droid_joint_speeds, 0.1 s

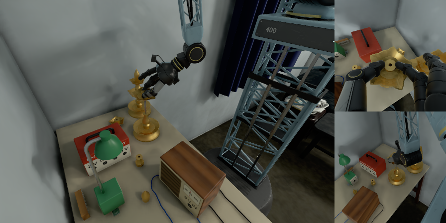R joints 36 59 -4 135 -5 -61 89, 517 -364 1027, 59 -42 -69, -54 -84 5, 25, tips 0 -26 176, 30 94 176, 0 23 177, -30 96 176. Torso joints 815. Camera 862 206 1415, -51 -61 -61, -78 62 4

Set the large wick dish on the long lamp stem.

[0.00, 0.00, 0.00, 0.00, 0.00, 0.00, 0.00, 0.93, 0.000, 0.000, 0.000, 0.000, 0.000, 0.000, 0.000, 0.000, 0.000, 0.000, 0.000, 0.000, 0.000]
